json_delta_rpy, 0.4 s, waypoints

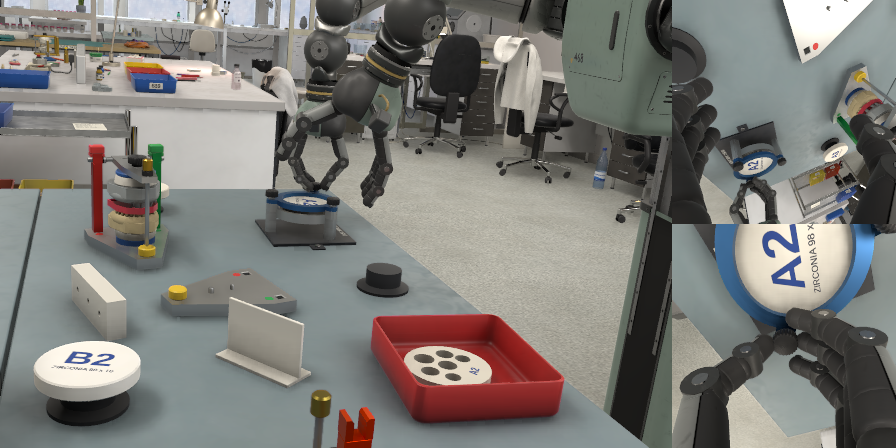R 579 -103 943, 0 0 -100, 99 -17 0, 17, tips 0 -17 145, 23 11 145, 0 18 147, -23 10 145. L 603 232 1035, 37 -22 -91, 93 2 37, 112, tips 0 66 145, 23 -64 147, 0 -64 147, -23 -64 146. Base. Camera 737 1217 1241, -15 -95 -27, -99 13 8

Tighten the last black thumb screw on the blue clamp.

{"right": {"position": {"x": 0.2, "y": 0.5, "z": 0.1}, "rotation": {"roll": -0.1, "pitch": 0.1, "yaw": 6.3}, "grip": 0.14, "thumb": {"thumb_x": 0.0, "thumb_y": -1.0, "thumb_z": 0.0}, "index": {"index_x": 0.0, "index_y": 1.0, "index_z": 0.0}, "middle": {"middle_x": 0.0, "middle_y": 1.0, "middle_z": 0.0}, "ring": {"ring_x": 0.0, "ring_y": 1.0, "ring_z": 0.0}}, "left": {"position": {"x": 0.3, "y": -0.1, "z": -0.1}, "thumb": {"thumb_x": 0.0, "thumb_y": -0.1, "thumb_z": 0.0}, "index": {"index_x": 0.0, "index_y": -0.4, "index_z": 0.0}, "middle": {"middle_x": 0.0, "middle_y": -0.8, "middle_z": 0.0}, "ring": {"ring_x": 0.0, "ring_y": -0.1, "ring_z": -0.1}}}
